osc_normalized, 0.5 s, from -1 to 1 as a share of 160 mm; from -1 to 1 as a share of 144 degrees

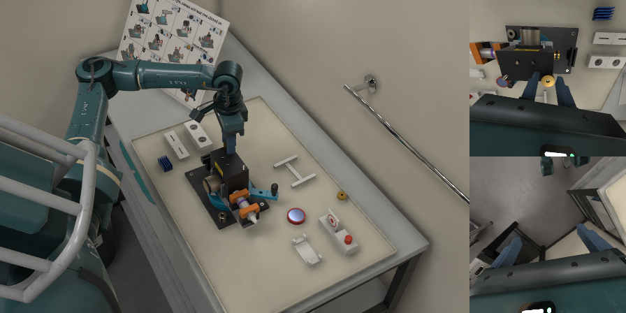R 371 -189 1167, 0 0 -100, 0 100 0, 110. L 328 525 1015, 0 0 -100, -31 95 0, 33. Base. Camera 363 -400 1935, -1 69 -72, 100 2 0

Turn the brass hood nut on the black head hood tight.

[0.000, 0.000, 0.000, 0.000, 0.000, 0.000, -1.00, 0.002, -0.002, -0.001, 0.001, 0.000, 0.417, 0.39, 0.000, 0.000, 0.000]
